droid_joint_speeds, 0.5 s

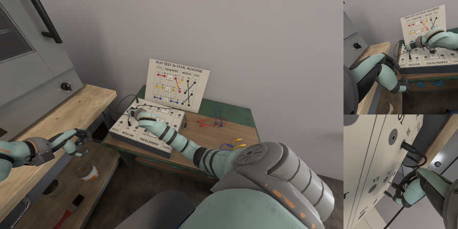R joints 27 16 -18 101 5 -59 -31, 615 -189 122, 73 -56 -39, 57 82 -10, 3, tips 15 28 90, 15 48 92, 6 38 53. L joints 46 42 -29 126 85 -91 79, 430 48 225, -20 -43 -88, -91 42 0, 11, tips 14 -22 90, 14 -57 92, 6 -36 62. Torso joints 218. Base. Head -36 41. Camera 142 -49 613, 50 -44 -75, -57 -81 9

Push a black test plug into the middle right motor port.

[0.02, -0.01, 0.00, -0.03, 0.00, 0.01, 0.00, 1.00, 0.000, 0.000, 0.000, 0.000, 0.000, 0.000, 0.000, 0.000, 0.000, 0.00, 0.00, 0.00, 0.00, 0.00, 0.00, 0.00, 0.86, 0.000, 0.000, 0.000, 0.000, 0.000, 0.000, 0.000, 0.000, 0.000, 0.000, 0.000, 0.000, 0.000, 0.00, 0.00]
